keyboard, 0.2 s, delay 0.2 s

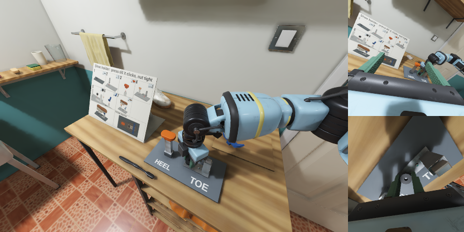R 59 432 254, 0 100 0, 47 0 -88, 28. L -360 175 157, 58 7 81, 79 -26 -55, 110. Base. Camera 468, 0 64 77, 100 0 0

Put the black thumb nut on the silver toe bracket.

R> r2 e1 x27
